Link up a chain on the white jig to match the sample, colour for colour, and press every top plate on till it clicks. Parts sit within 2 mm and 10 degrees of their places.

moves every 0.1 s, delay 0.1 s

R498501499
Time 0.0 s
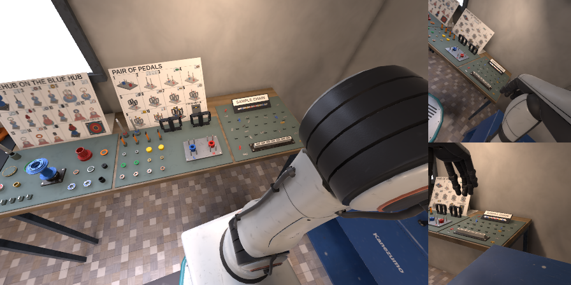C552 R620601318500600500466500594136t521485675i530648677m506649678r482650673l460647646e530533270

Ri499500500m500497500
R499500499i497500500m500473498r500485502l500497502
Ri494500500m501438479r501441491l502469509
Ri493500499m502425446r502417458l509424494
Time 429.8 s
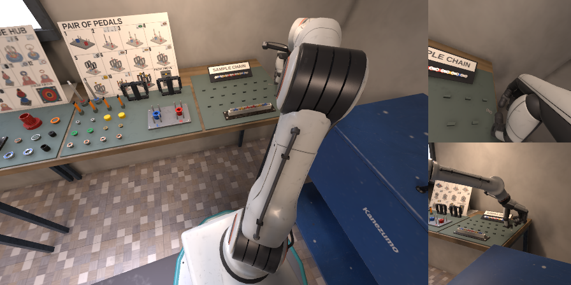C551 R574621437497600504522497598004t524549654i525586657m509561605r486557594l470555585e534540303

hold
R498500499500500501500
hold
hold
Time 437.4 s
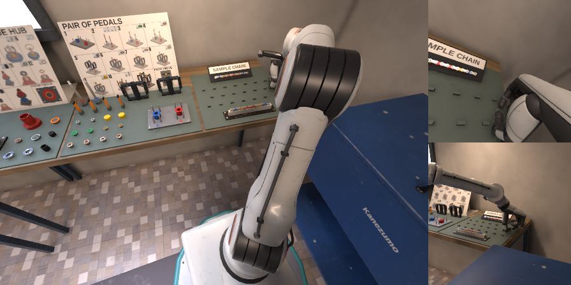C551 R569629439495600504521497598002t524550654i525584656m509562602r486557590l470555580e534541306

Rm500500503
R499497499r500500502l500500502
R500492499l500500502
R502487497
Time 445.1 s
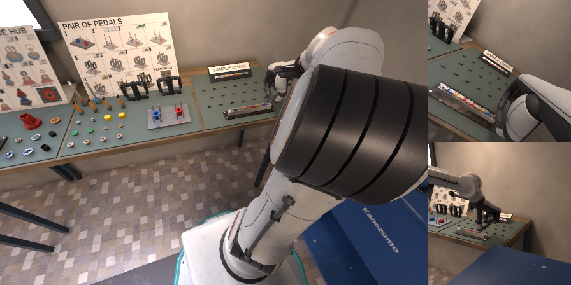C551 R557616396494600502480497598000t524555654i526577656m509563591r485560582l469558575e523531272

R496504496
R494507493
R495508492
R496508494
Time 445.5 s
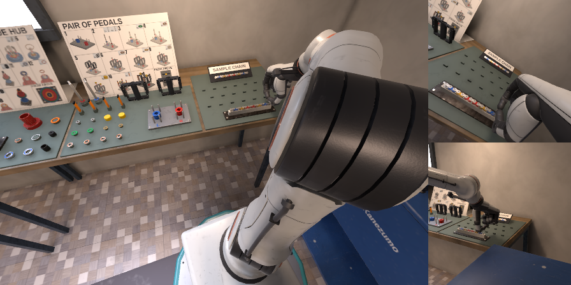C551 R556618394494600502480497598000t524555654i526577656m509563591r485560582l469558575e522531270

R497507497
R498506499
hold
hold
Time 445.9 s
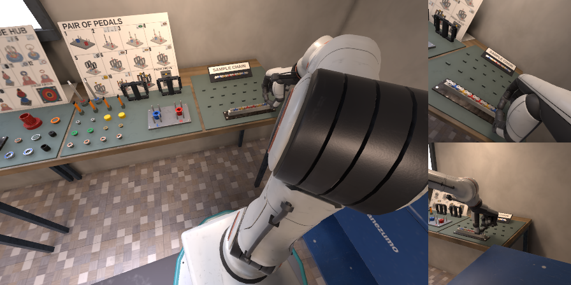C551 R555620394494600502480497598000t524555654i526577656m509563591r485560582l469558575e522531270

hold
Rt500502499i500498499
Rt500501500i500499500l500500501
Rt500499500i500501500l500500501
Rt500498500i500502500l501500500
Rt500497500i500503500l501500500
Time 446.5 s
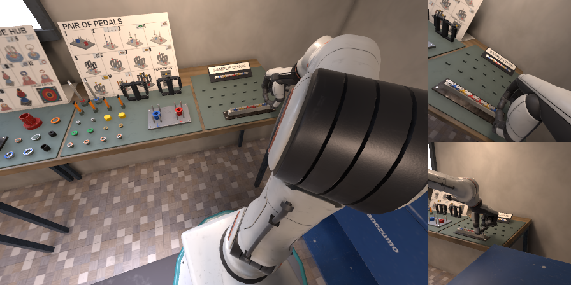C551 R555620394494600502480497598000t524554654i526577657m509563591r485560582l469558575e522531270

Rt500496500i499506500m500500503r500499502l501498503
Rm500496506r500500505l501497504
Rm500497507r500499505l501497504
Rm500497506l501498504
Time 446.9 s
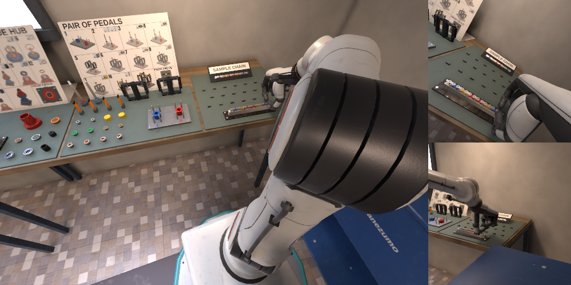C551 R555620394494600502480497598000t524550654i525583657m509560596r486559585l469555579e522531270

Rm500500503r500500503l501500502
Rm500500503r500500503l501500502
Rm500501503r500500503l501501502
R499497499r500500503
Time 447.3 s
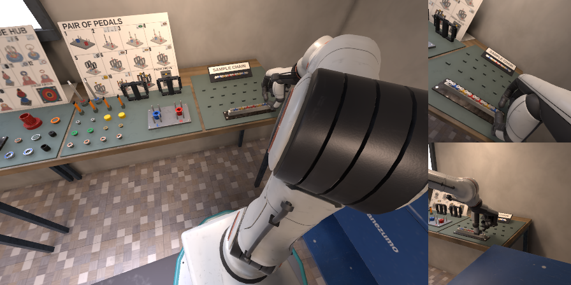C551 R555620394494600502480497598000t524550654i525584657m509559601r486559589l470554582e522531270

R500492500m500501502r500500503l500501502
R503489502m500501502r500499502
R507490504
R507493504m499501502r500499501
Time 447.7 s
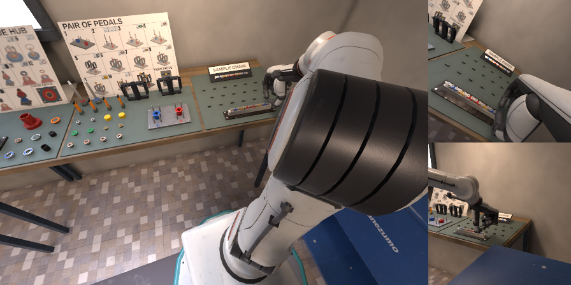C551 R556617394494600502480497598001t524550654i525584657m509560604r486558593l470555584e523531270

Rm499502502
hold
Rm500501501
hold
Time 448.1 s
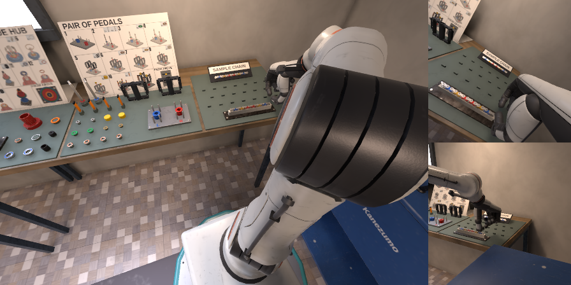C551 R558615395494600502480497598002t524550654i525584657m509562605r486557593l470555584e523531271

hold
hold
hold
R498501500
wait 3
R495502497t500505500i500495500
R491503494500499500500
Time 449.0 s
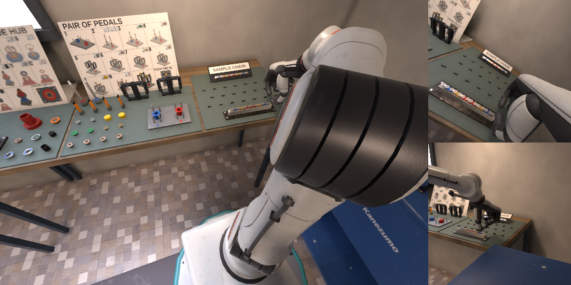C551 R558616395494600502480497598001t524550654i525584657m509562605r486557593l470555584e523531271

R491505494i501495500m499500500
R494508496500499500500t500503500i501494499
R496506498500499500500t500503500
Rt500503500i501495500
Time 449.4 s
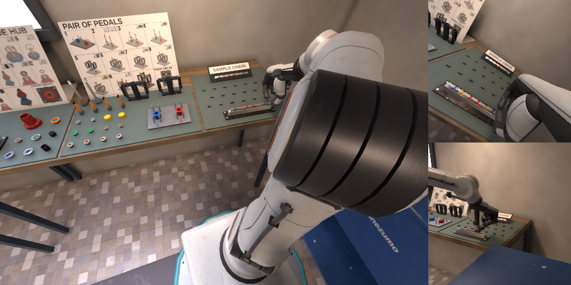C551 R555618393494600502478497598000t524556654i526578657m508561605r486557593l470555584e522531269

Rt500504500
Rt501505497i502495497m500501499r500500499l501500499
R499501500t501508496i502491495m500500495r500500496l501501496
Rt501503498i501496498r500500496l502501496
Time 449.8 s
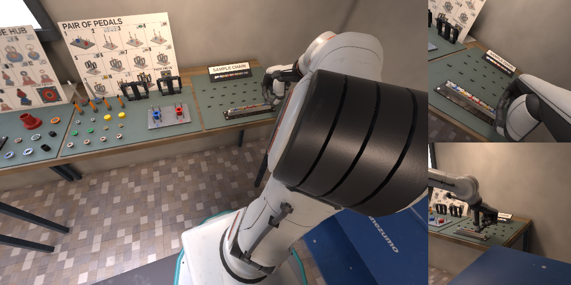C551 R555618393494600502478497598000t525558654i528575657m508562604r486557593l470555584e522531269

Rt500501500i500498500m500500495r500500496l501501496
Ri499499499m500500496r500500496l500500497
R499502499t500501499m501500496r500501496l500501497
R499506499m501501498
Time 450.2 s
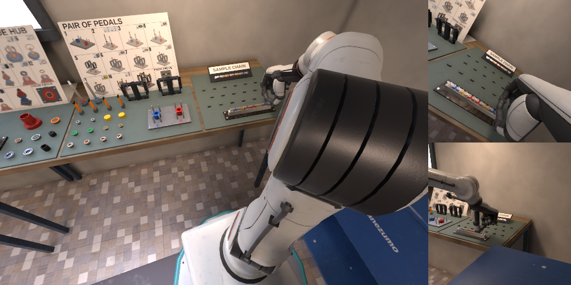C551 R555618394494600502478497598000t524558654i528575657m508562597r486557587l470556578e522531269

R499508499
R499509499
R499509499l500500501
R499511499t501505498i501495498m500500501r500500501
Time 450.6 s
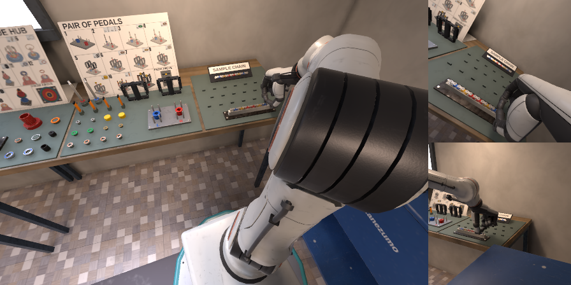C551 R555621393494600502478496598000t524558654i528575656m509563596r486558585l470557577e522531270

R499514499t500503499i500497499m500499502r500500502l500499502
R499517499m500499503r500500502l501499502
R499518498r500500502l501499502
Rt501503502i500496501m500500502
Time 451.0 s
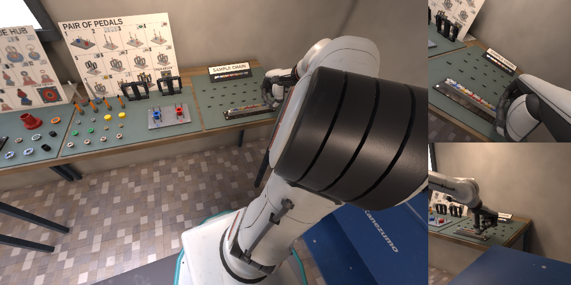C551 R556622398493600503478496598000t524558651i528575654m509562599r486558588l470556579e524531275

R499513498t501504502
R499508498t501504501i500495500
R499502498t501505500m500500499
R499495498i500494499r499500499l500501499
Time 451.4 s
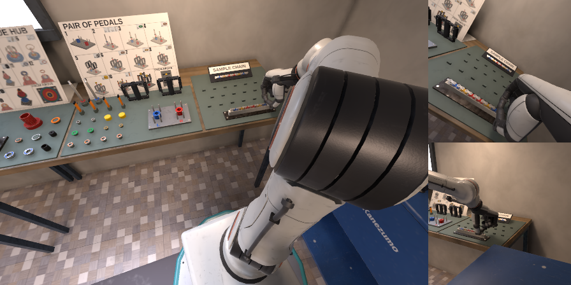C551 R556621398493600503478496598000t524559652i527575655m509562600r486558589l470556580e524531274

R499492499t501506499i501493498
Rt501507497i501492496m500500499
Rr500501499
Rt502508496i502491495m500501499l501500499
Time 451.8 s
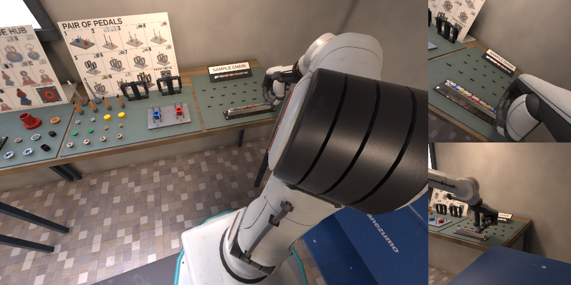C551 R555619394494600502478497598000t524559654i527574656m509562598r486558588l469557579e522531270

hold
R494500498t502509496i502491495m500500499r500500499
R486499496i502490495m500500499r500500499l500500499
R482500495t501508496i501492495m500500496r500501496l500501497
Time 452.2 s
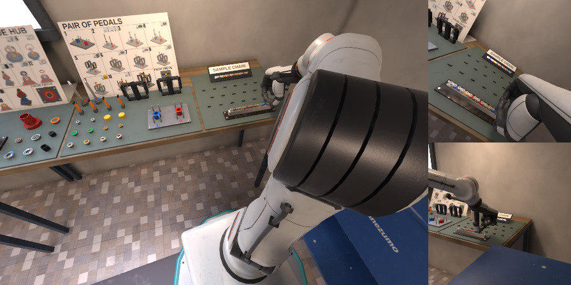C551 R553619393494600502478497598000t524559654i528574656m509562597r486558587l470557578e521531268

R485503496t501503499i500497498m500500496
R492507498t500499500i499500500m500500496r500501496l501501497
R496508499i500500499m500501498r500501498
R498509499m500500501r500500501l500500501
